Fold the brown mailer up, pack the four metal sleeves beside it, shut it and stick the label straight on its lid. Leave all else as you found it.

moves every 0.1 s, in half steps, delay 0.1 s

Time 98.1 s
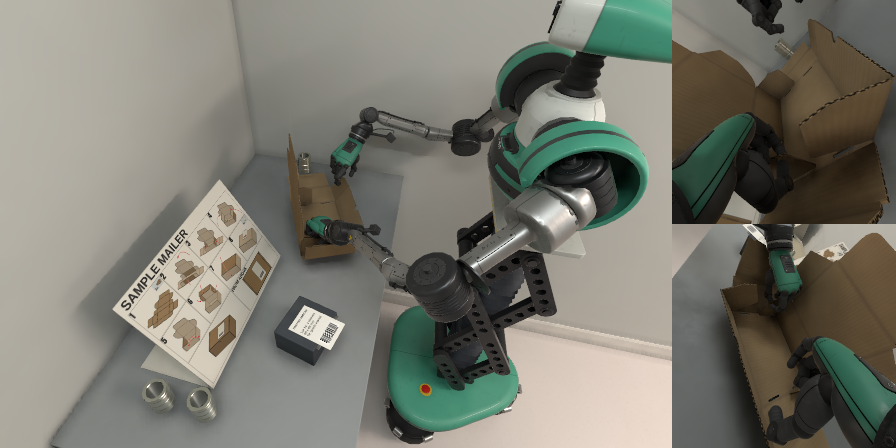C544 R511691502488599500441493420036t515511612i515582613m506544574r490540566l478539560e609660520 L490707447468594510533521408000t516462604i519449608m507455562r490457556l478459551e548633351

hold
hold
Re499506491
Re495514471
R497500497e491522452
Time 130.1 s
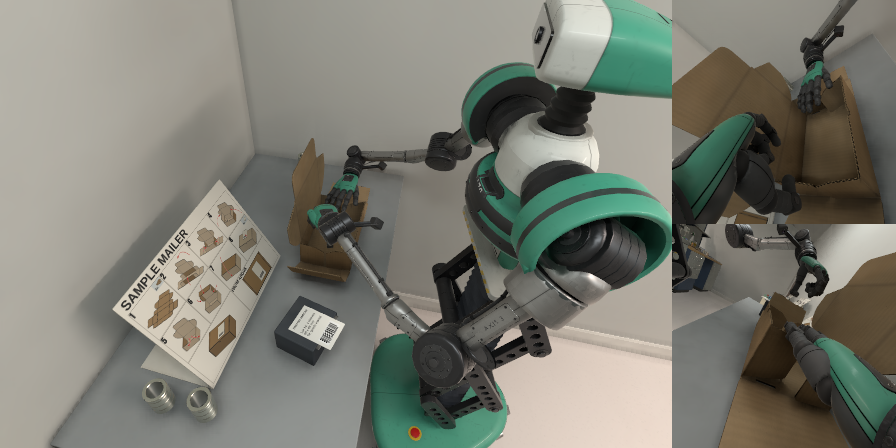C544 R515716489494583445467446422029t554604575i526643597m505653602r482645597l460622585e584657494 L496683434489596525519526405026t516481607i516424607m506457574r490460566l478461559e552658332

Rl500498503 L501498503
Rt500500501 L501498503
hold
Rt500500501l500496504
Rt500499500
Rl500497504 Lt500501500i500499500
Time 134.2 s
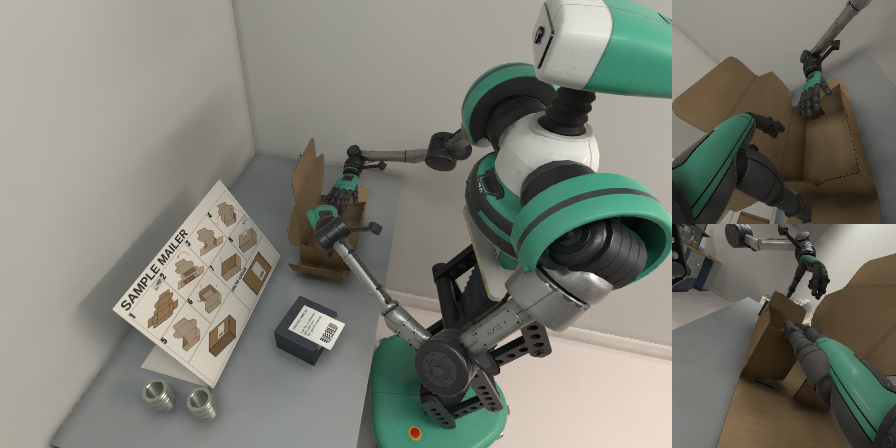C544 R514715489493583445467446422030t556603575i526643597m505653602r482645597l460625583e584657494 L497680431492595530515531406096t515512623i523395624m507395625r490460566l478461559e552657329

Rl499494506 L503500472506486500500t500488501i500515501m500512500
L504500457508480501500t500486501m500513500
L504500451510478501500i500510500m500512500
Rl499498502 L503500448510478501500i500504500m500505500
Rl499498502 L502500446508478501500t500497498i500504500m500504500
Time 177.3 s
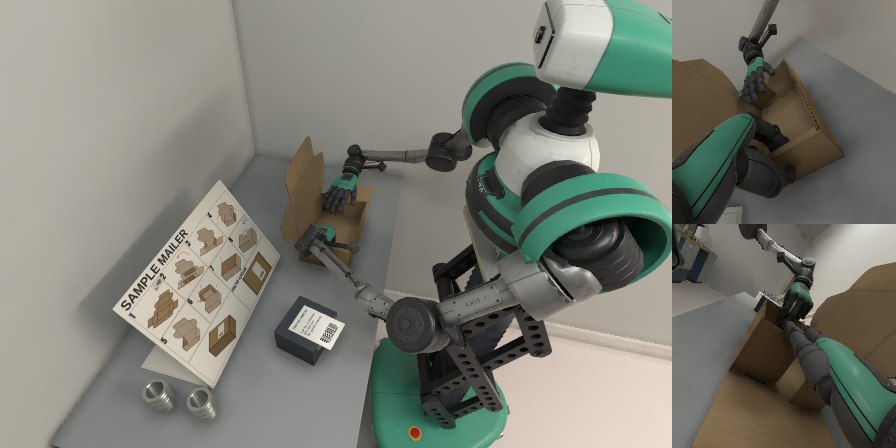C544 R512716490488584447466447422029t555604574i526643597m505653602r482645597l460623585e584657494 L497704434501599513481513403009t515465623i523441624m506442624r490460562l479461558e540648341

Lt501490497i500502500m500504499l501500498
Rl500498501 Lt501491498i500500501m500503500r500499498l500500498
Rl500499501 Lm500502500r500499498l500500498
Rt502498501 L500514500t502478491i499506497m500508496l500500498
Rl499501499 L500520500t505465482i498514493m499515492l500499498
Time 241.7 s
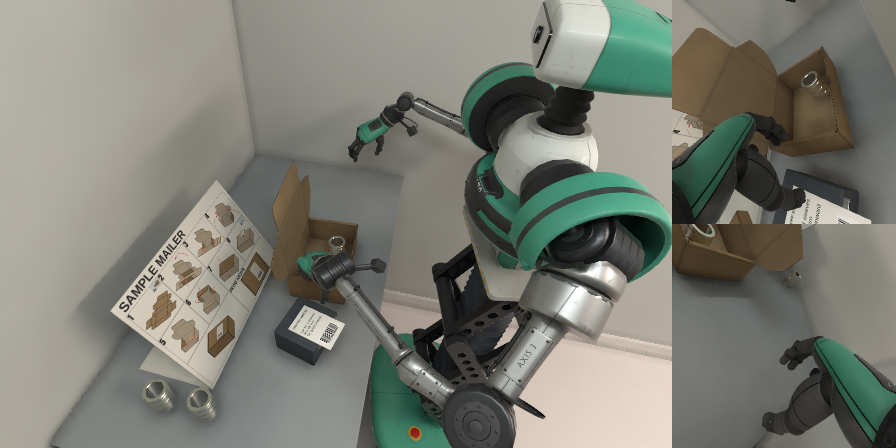C544 R529679525491597524407500464069t515505624i523588625m507588625r490541566l479539560e630649494 L493684390487599503525506403068t515495624i524412626m507412625r490460566l479461559e554642299

hold
Re495512490
Re480534472
R499498497e466548457
R497498497e457550452
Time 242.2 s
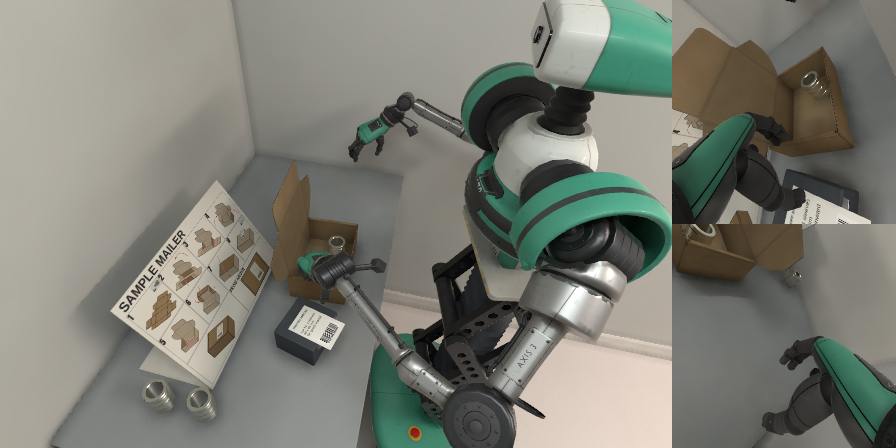C544 R530680525491597524407500464069t515505624i523588625m507588625r490541566l479539560e628652491 L493684390487599503525506403068t515495624i524412626m507412625r490460566l479461559e554642299

Re452546450
R498500499500498500500e449542451
Re463528466
R500500500500500500500
hold
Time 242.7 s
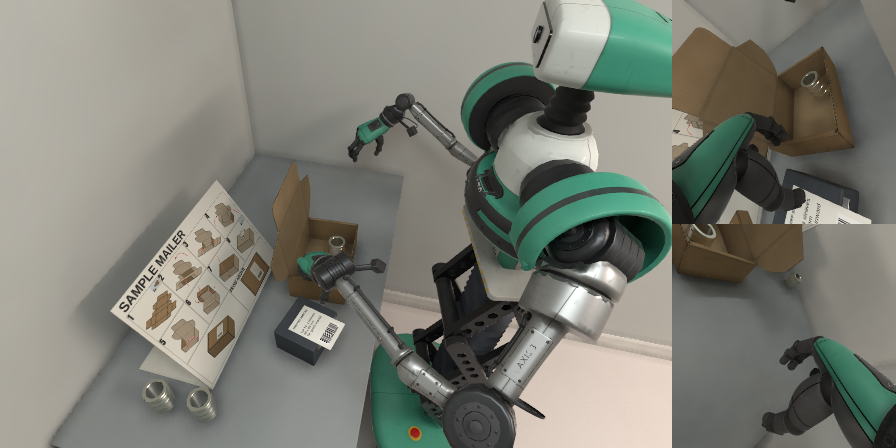C544 R529680525491597524407500463069t515505624i523588625m507588625r490541566l479539560e616664479 L493684390487599503525506403068t515495624i524412626m507412625r490460566l479461559e554642299

hold
B500499502
B498497512
B496493527
B495488542
B494484554
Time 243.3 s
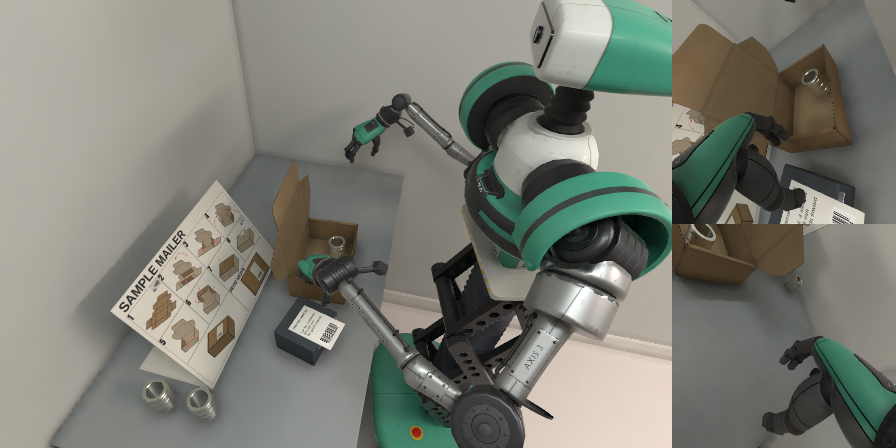C544 R525680523490597524408500460069t515505624i523588625m507588625r490541566l479539560e614664481 L494684387487599503529507404068t515495624i524412626m507412625r490460566l479461559e559642299

B493481563
B492480569
B492480571
B492480569
B493482562
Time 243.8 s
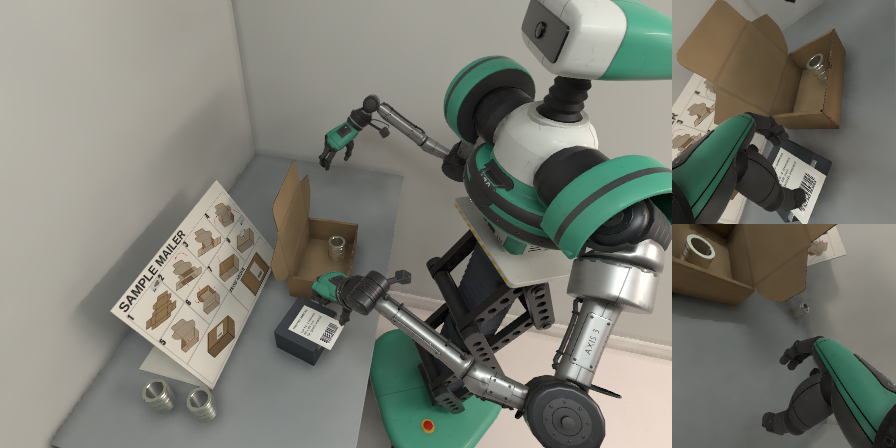C544 R499680512484597520422500438069t515505624i523588625m507588625r490541566l479539560e594664494 L504684372487599499552506415068t515495624i524412626m507412625r490460566l479461559e592642304

B493485552
B495489540
B497493525
hold
hold
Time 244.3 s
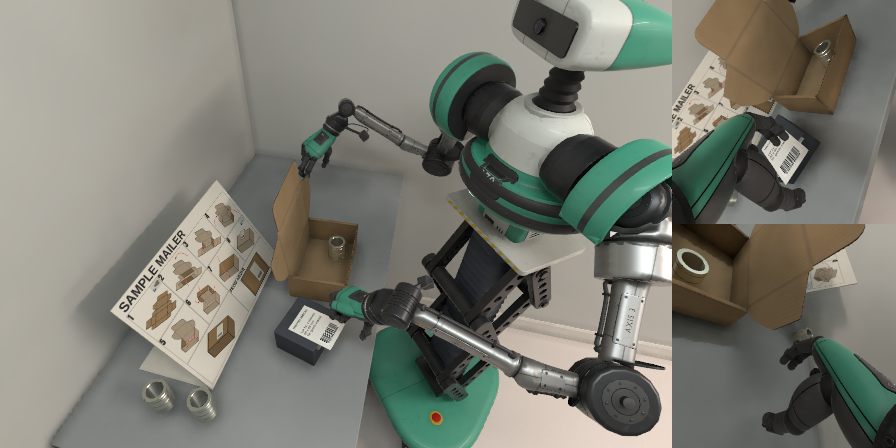C544 R486680502481597518432500427069t515505624i523588625m507588625r490541566l479539560e584664498 L511684365487599497564506423068t515495624i524412626m507412625r490460566l479461559e606642308

hold
hold
hold
R460500501500504500500
R416498499500508500500
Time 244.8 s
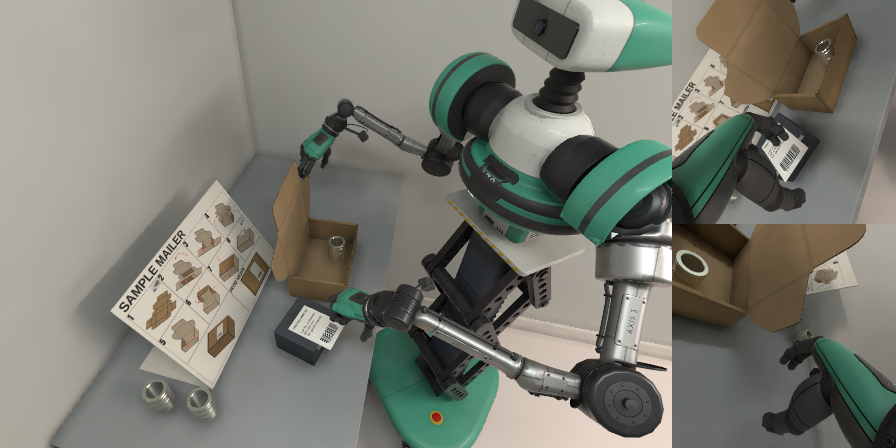C544 R486680501481597518432500427069t515505624i523588625m507588625r490541566l479539560e584664498 L512684364487599498564506424068t515495624i524412626m507412625r490460566l479461559e606642308

R396496494500508500500
R398498490500508500500
R402498483501508503500
R405496480501506503500
R407498475501506503500
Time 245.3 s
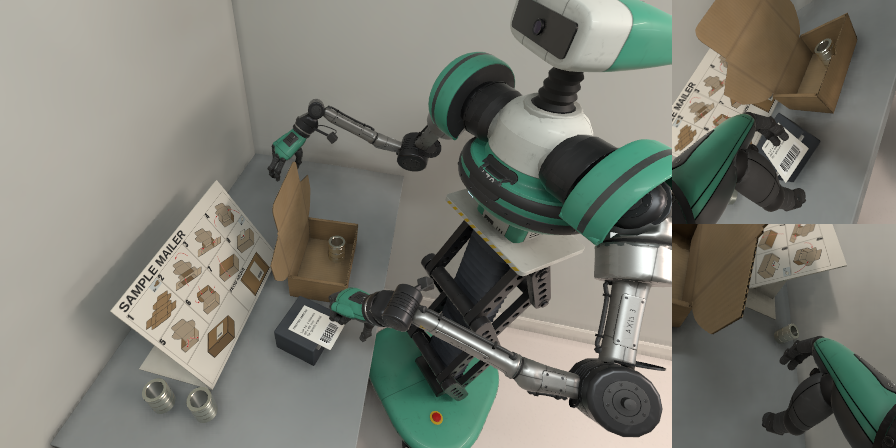C544 R459680499483597519426500432069t515505624i523588625m507588625r490541566l479539560e558659500 L511684364487599497564506424068t515495624i524412626m507412625r490460566l479461559e606642308

R405500469501506503500e420478475
R405502463499506502500
R409502458
R415504452501502503500
R423508448
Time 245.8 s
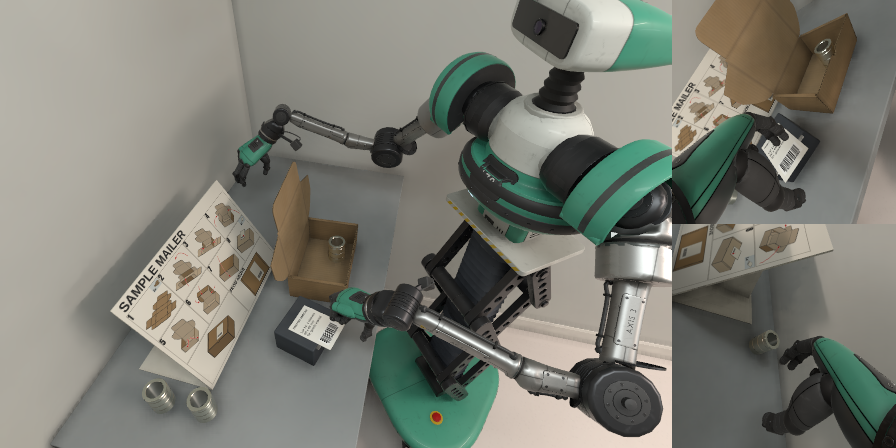C544 R434681491484597519424500435069t515505624i523588625m507588625r490541566l479539560e537651492 L511684364487599497564506424068t515495624i524412626m507412625r490460566l479461559e606642308

R429518442
R435528437
R440538433
R449542434501500503500
R471526456
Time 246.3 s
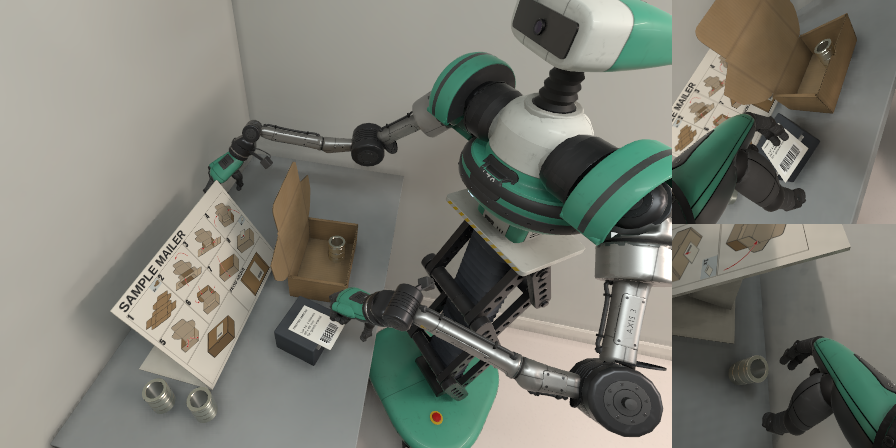C544 R417687477484597519423500436069t515505624i523588625m507588625r490541566l479539560e525644482 L511684364487599497564506424068t515495624i524412626m507412625r490460566l479461559e606642308

R491508484
hold
hold
R505522498
R508546494
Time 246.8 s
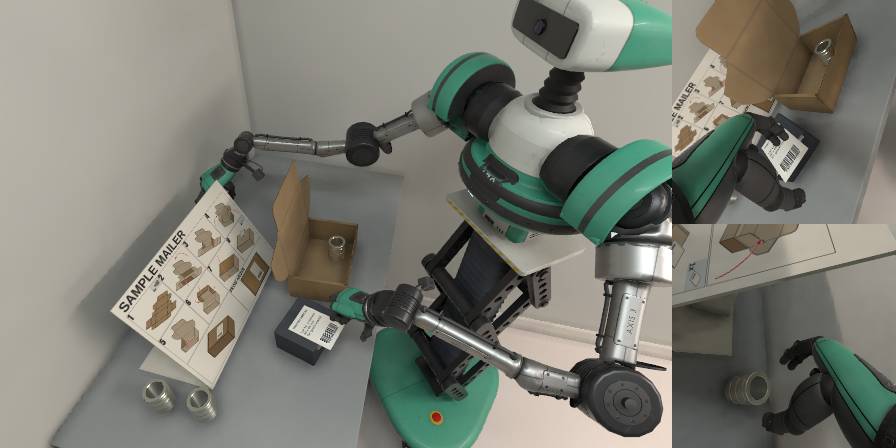C544 R414691471483597520423500436069t515505624i523588625m507588625r490541566l479539560e522642478 L512684364487599497564506424068t515495624i524412626m507412625r490460566l479461559e606642308

R508556496
R503548499
R500542500
R500538500
R500522500
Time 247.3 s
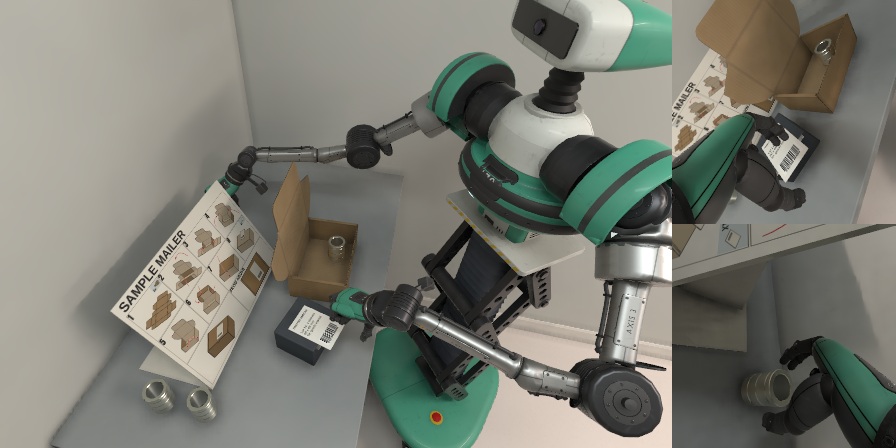C544 R415705471484597520423500436069t515505624i523588625m507588625r490541566l479539560e521641476 L511684364487599498564506424068t515495624i524412626m507412625r490460566l479461559e606642308

R500506500
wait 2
Rt500503500i500497500m500497500
Rt500506500i500494500m500495500
Rm500495500
Rt500505500i500495500m500495500
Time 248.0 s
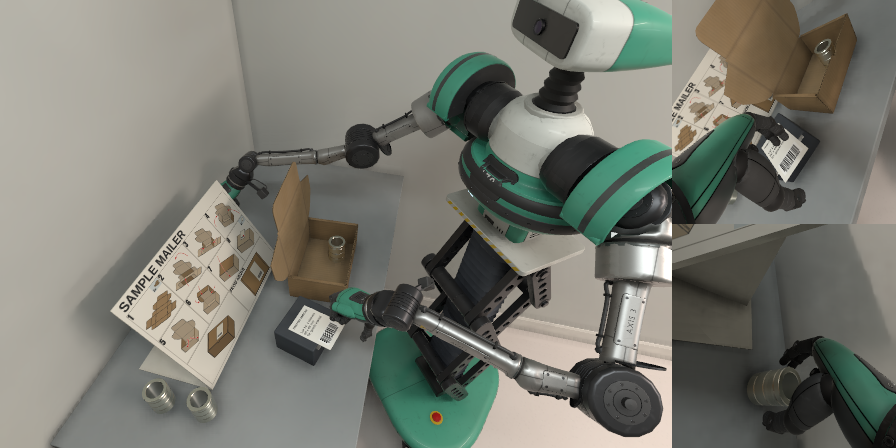C544 R415706471483597520423500436063t515507624i523586625m507586625r490541566l479539560e521641476 L511684364487599498564506424068t515495624i524412626m507412625r490460566l479461559e606642308

Rt500505500i500495500m500495500
Ri500495500m500495500
Rt500504500i500495500m500495500
Rt500504500i500495500m500495500
Rt500504500i500495500m500495500
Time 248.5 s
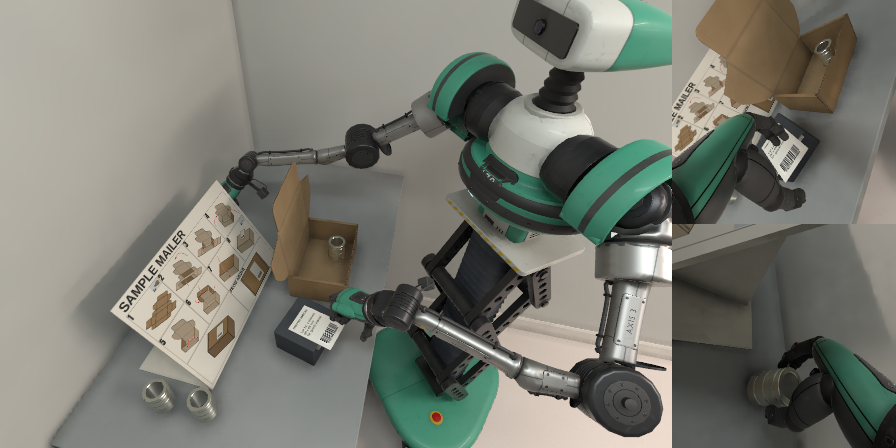C544 R415706471483597520423500436049t515514624i523578625m506579626r490541566l479539560e521641476 L511684364487599498564506424068t515495624i524412626m507412625r490460566l479461559e606642308

Rt499500500i501500500m500499500
Rt500509499i500497500m500496499r500500499l500500499
Rt501518497i499493499m500492497r500500497l501500497
R500496500t502524495i499489498m499489496
R500476500r500500497l501501497
R499452502t502524495i499488498m500487497r500500497l501500497
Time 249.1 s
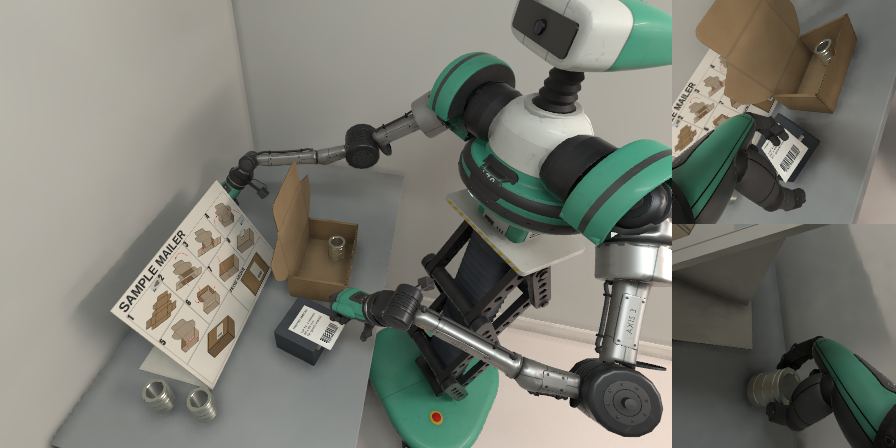C544 R415706471484597520423500436043t515517624i524575625m506576625r490541564l479539557e521641476 L511684364487599498564506424068t515495624i524412626m507412625r490460566l479461559e606642308

R504426506499498502500t501523495m500487497
R513412513500494500500r500500497l500500498
R523412525500494500500l500500498
R534428537498496499500t501524495r499500497l500500498
R549454555499502497500e538526538
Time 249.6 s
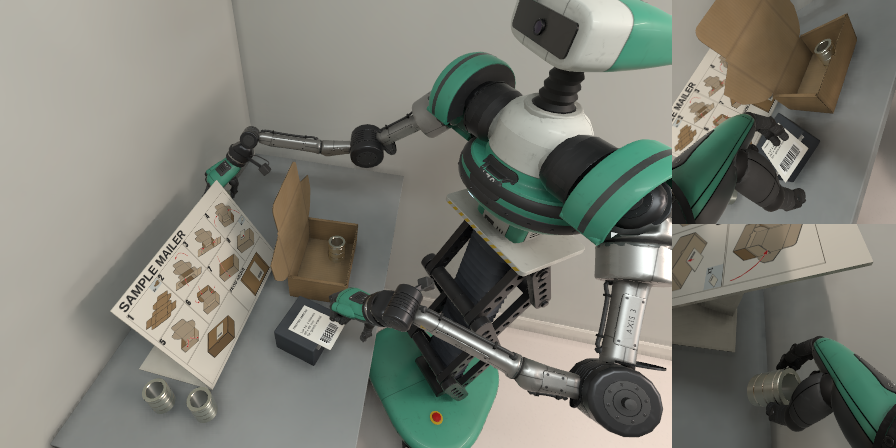C544 R419684476482596519426499433043t515517624i524574625m506575625r490540559l479539553e527646484 L511684364487599498564506424068t515495624i524412626m507412625r490460566l479461559e606642308

R565476571499508497500r500501498l500501499
R577490573
R585492565
R592492557500498500500r499501499l500501499
R598494548501496498500e581530534
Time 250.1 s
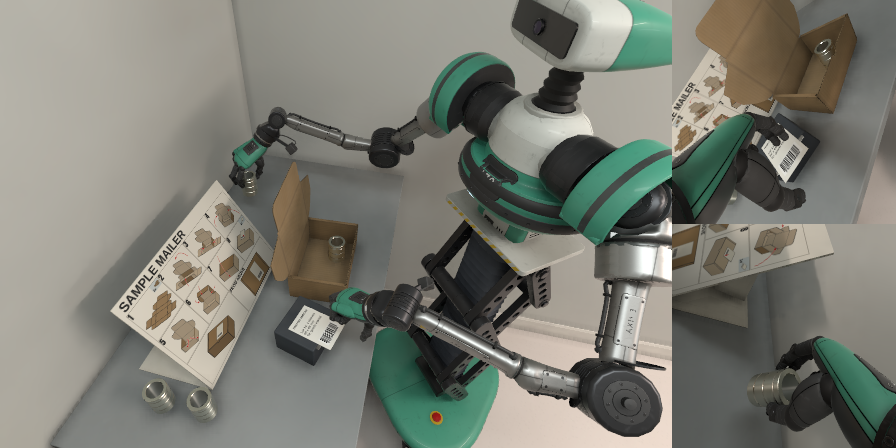C544 R437680491482596520424499436043t515517624i524574625m506575625r490541557l479540552e540654494 L511684364487599498564506424068t515495624i524412626m507412625r490460566l479461559e606642308

R603496539499494497500e583528524
R605496534499494497500r500501499l500501499e586524519
R606500530501494498500e588520515
R605500526501492498500e590518510
R606502517499492497500
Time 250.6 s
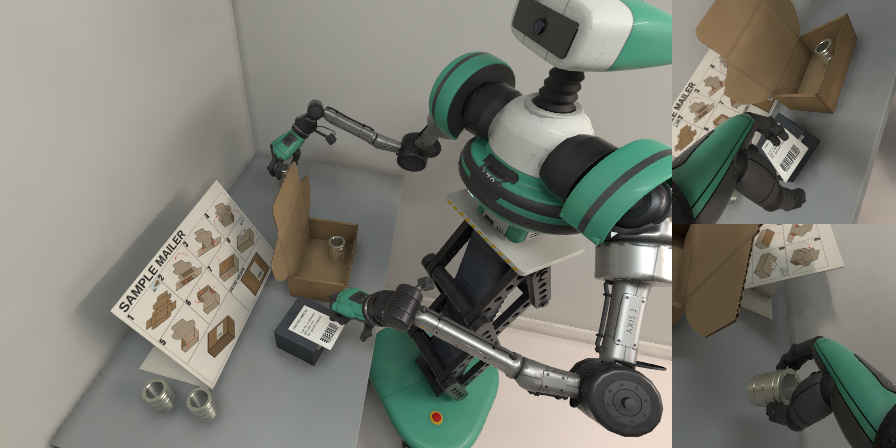C544 R465679500481596519427499431043t515517624i524574625m506575625r490543556l478542551e564661500 L511684364487599498564506424068t515495624i524412626m507412625r490460566l479461559e606642308

R607502507499490497500
R604500485499488497500
R597500464498484499500
R586500445500480500500
R571500435501476498500e566490493
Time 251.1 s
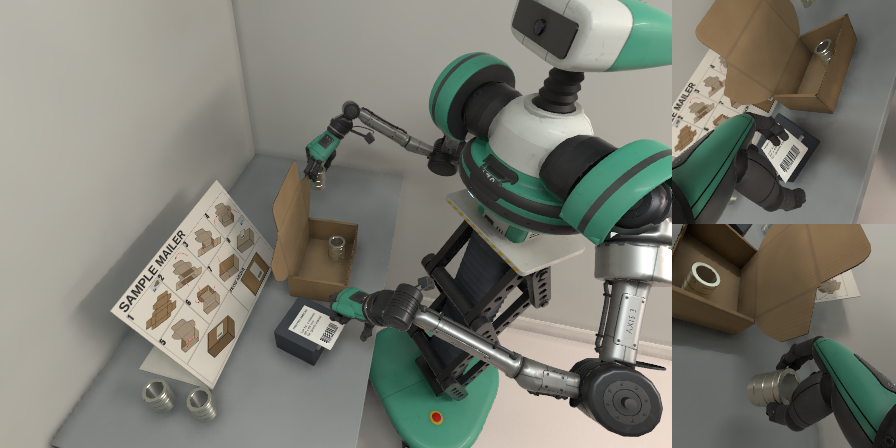C544 R492679496479596516436499423043t515517624i524574625m506575625r490543556l478542551e589664498 L511684364487599498564506424068t515495624i524412626m507412625r490460566l479461559e606642308

R542500421499474497500e536484512
R515500408499474497500e503492516
R495500399498476499500
R483498395498480499500
R478498393500482500500
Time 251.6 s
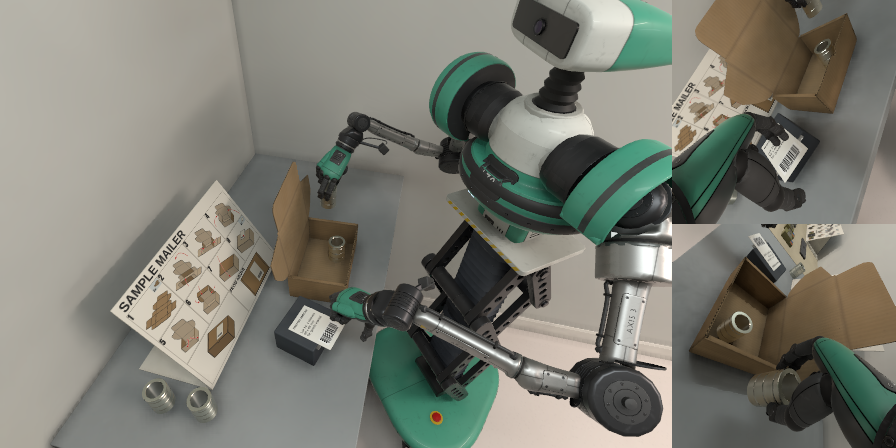C544 R497680470477597511456500410043t515517624i524574625m506575625r490543556l478542551e593663498 L511684364487599497564506424068t515495624i524412626m507412625r490460566l479461559e606642308

R477500395500484500500
R478506404499488502500
R482514418499492502500e463514472
R487540445e488512473
R492564468498498499500e511508480
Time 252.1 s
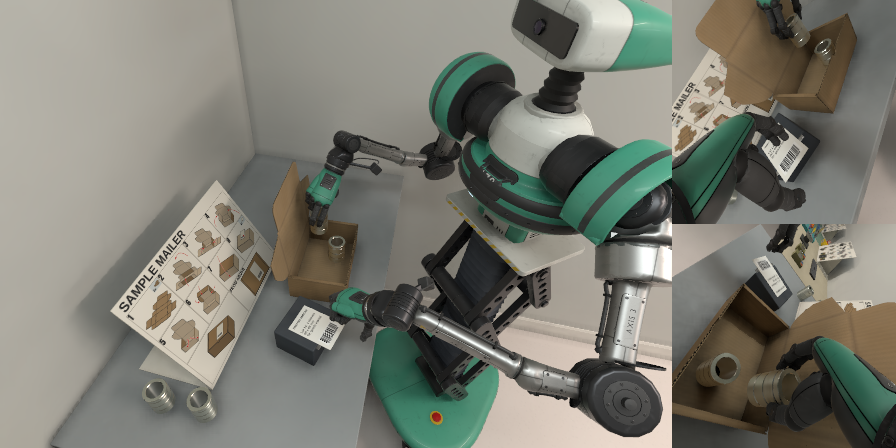C544 R492684447476596510465501406043t515517624i524574625m506575625r490543556l478542551e581666493 L511684364487599497564506424068t515495624i524412626m507412625r490460566l479461559e606642308

R498574487e523504489
R501570496e524502491
R502564501
R500556500
R500532500499500502500
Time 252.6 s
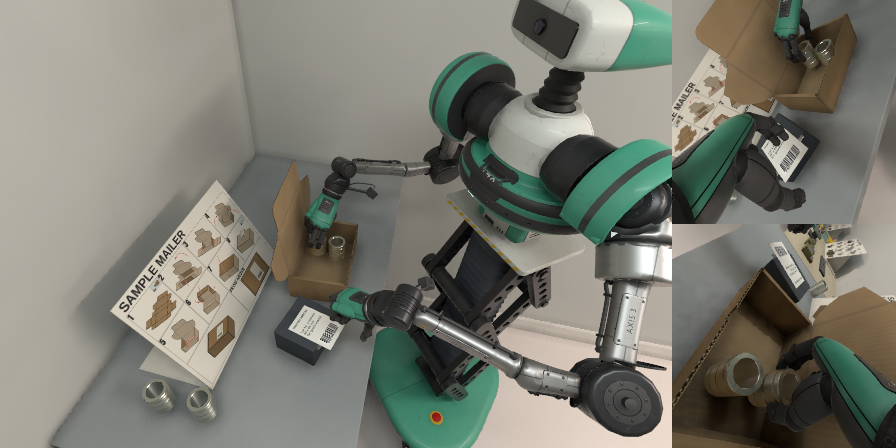C544 R491701445476597509465500406043t515517624i524574625m506575625r490543556l478542551e585666491 L511684364487599498564506424068t515495624i524412626m507412625r490460566l479461559e606642308

R502510501
hold
hold
R500498500
R500502500
R500504500
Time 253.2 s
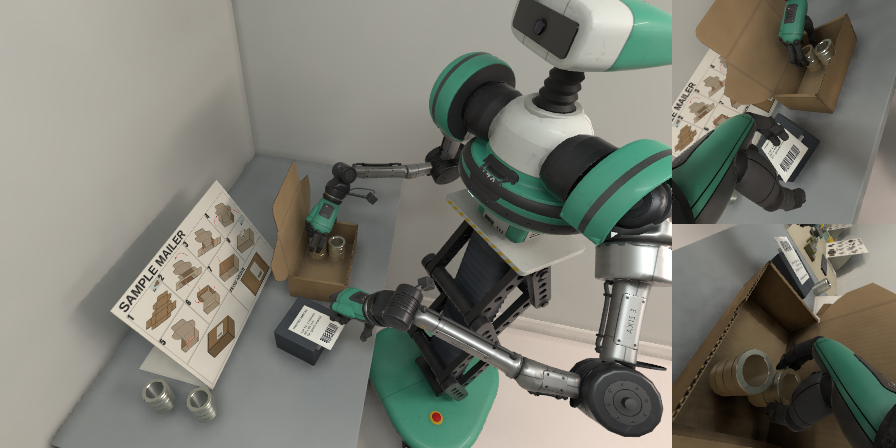C544 R491704445475596509465500406043t515517624i524574625m506575625r490543556l478542551e586666491 L511684364487599498564506424068t515495624i524412626m507412625r490460566l479461559e606642308

R500506500
R502506501
R502508501
R500498500
hold
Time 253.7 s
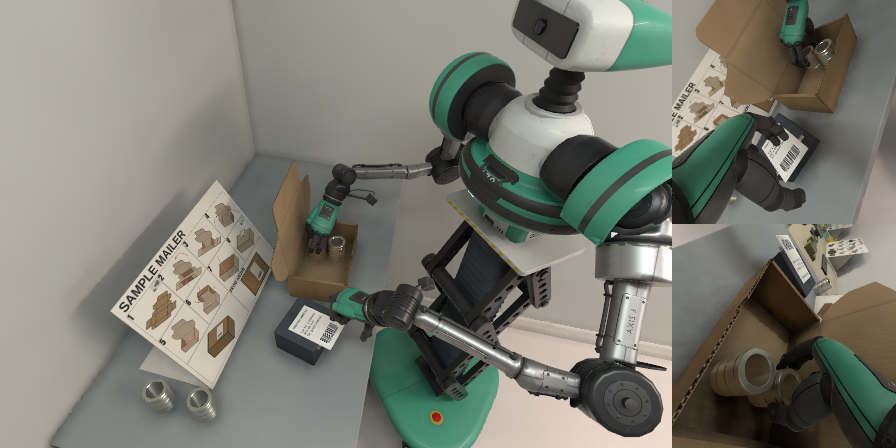C544 R491705445475596509465499406043t514517624i524574625m506576626r490543556l478542551e587666491 L512684364487599498564506424068t515495624i524412626m507412625r490460566l479461559e606642308

hold
hold
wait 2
R500500500t502518497i498491499m500491498
Rt501506499i499497499m500497499
Rt500499500i500501500m500501500
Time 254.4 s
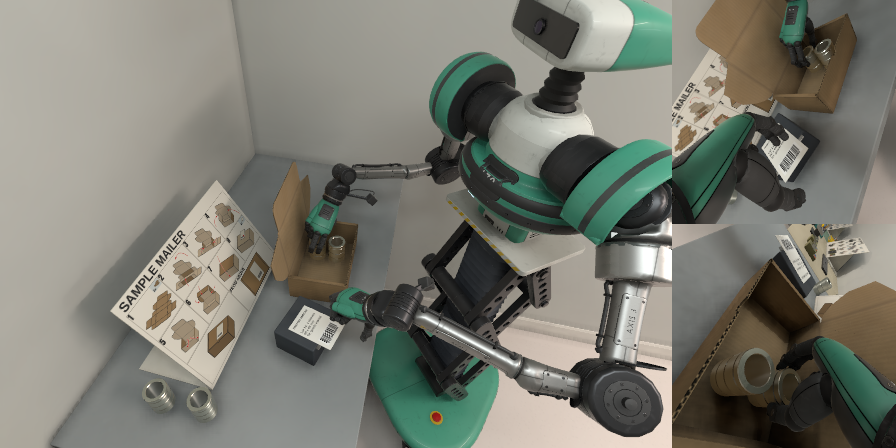C544 R491705445475596509465500406043t515517624i524574626m506576626r490543556l478542551e586666491 L511684364487599498564506424068t515495624i524412626m507412625r490460566l479461559e606642308

Rt500499500m500501500
Rt500498500i500502500m500502500
Rt500498500i500502500m500502500
Rt500495500i500507500m500505500r500499501l500499501
Rt500491500i500511500m500510500r500497503
Ri500510500r500498506l500499504
Rl501499503
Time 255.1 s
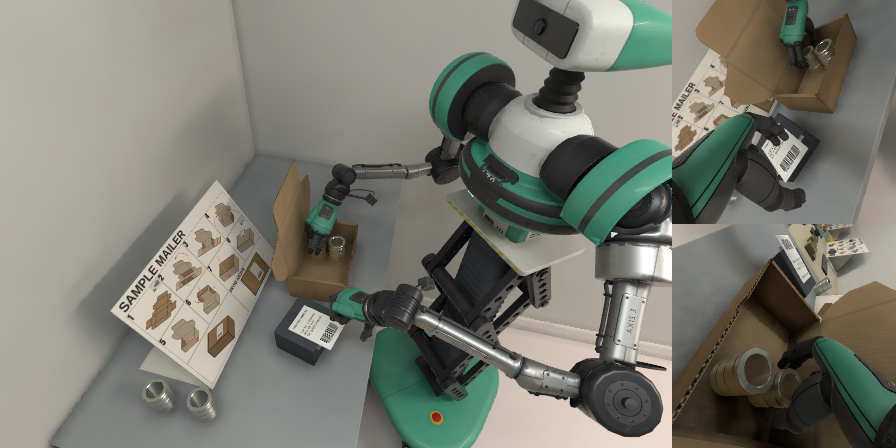C544 R491705445475596509465500406057t514510624i524582626m506583626r490541557l478541551e586666491 L511684364487599498564506424068t515495624i524412626m507412625r490460566l479461559e606642308

Rr500500503l501499506
Rr500500502
R500494500r500500502l500499504 L496498499
R500466500r500500502l500500502 L482496490499492502500
R500436500r500500502 L466492482499486502500
